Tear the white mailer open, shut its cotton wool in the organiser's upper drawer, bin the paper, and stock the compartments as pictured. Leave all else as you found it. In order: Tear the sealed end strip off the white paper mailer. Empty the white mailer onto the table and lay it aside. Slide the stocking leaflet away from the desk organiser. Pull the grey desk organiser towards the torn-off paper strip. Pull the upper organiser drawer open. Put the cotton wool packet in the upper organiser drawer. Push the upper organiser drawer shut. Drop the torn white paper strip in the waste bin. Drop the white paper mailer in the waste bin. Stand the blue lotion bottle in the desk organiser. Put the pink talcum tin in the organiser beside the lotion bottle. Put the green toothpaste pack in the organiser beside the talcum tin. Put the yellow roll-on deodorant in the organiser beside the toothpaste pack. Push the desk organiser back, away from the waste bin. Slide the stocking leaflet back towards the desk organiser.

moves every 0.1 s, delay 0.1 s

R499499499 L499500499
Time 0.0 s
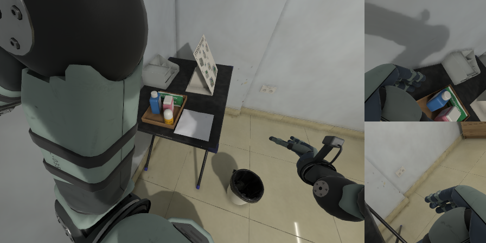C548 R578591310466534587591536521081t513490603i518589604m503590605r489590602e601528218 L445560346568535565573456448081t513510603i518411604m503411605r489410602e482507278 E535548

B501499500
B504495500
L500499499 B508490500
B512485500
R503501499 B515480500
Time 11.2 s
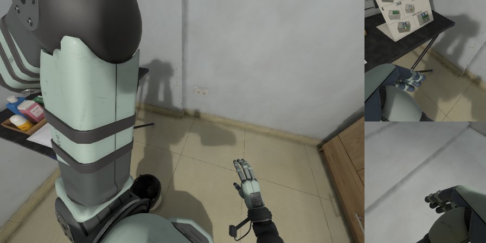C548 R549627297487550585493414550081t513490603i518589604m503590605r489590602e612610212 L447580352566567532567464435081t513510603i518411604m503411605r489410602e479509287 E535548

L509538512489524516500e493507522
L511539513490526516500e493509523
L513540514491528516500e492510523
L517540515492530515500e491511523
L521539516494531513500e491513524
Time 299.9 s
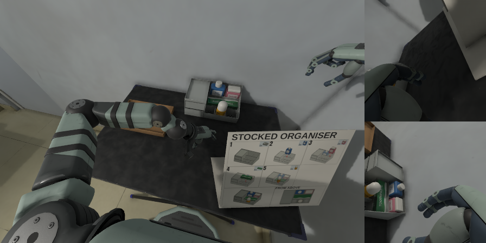C552 R599560337498597525438479576040t512513605i520566606m506565605r492534555e606525236 L525635325514599508409516462081t513511603i520411604m506410605r492466555e427579316 E513551

R499480498e500481502 L499480499e500481500
R498475499e499478502 L499475499e500477500
R498472499e498477503 L499473499e501475500
R499474499e498478503 L500474499e501476500
R499477499e499479503 L500477499e501479500
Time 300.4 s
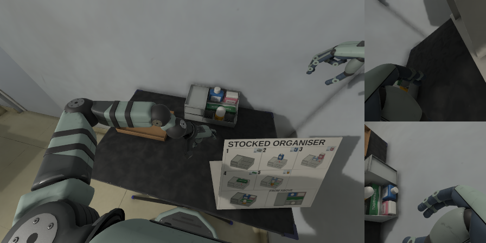C552 R599558337498597525438479576040t512513605i520566606m506565605r492534555e606525236 L525633325514599508409516462081t513511603i520411604m506410605r492466555e427578316 E513551

R499479499e500480502 L499479499e500480500
R499478499e500480502 L499479499e500480500
R499480499e500480502 L499480499e500481500
R499480499e500480502 L499480499e500481500
R499479499e500480502 L499480500e500480500
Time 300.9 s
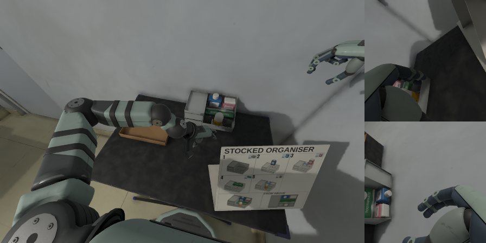C552 R599558337498597525438479576040t512513605i520566606m506565605r492534555e605525236 L525633325514599508409516462081t513511603i520411604m506410605r492466555e427578316 E513551

R499479499e500480502 L499479500e500480500
R499478498e500480502 L499478499e500479500
R499478498e500480502 L499478499e500479500
R498478499e500480503 L499479499e500480500
R498479499e500480503 L499479499e500480500
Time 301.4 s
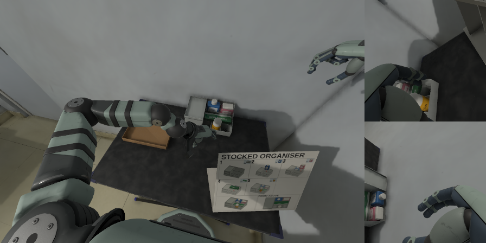C552 R599558336498597525438479576040t512513605i520566606m506565605r492534555e605525236 L525633325514599508409516462081t513511603i520411604m506410605r492466555e427578316 E513551

R499479499e500480503 L499479499e500481500
R499482499e500480502 L499482499e500483500
R499487499e501483502 L499488499e500487500
L499494499e500494500
R499498499 Le502498499
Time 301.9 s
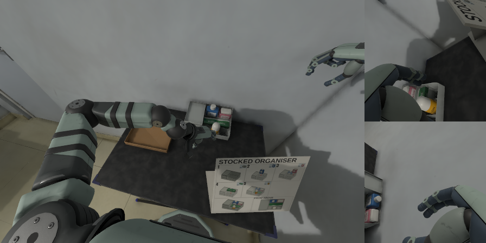C552 R599560336498597525438479576040t512513605i520566606m506565605r492534555e606525236 L525635325514599508409516462081t513511603i520411604m506410605r492466555e427579316 E513551

hold
hold
hold
L499502494497496498500t500499500i500503501m500501500
L500505489493492497500t500496501i500507501m500504500
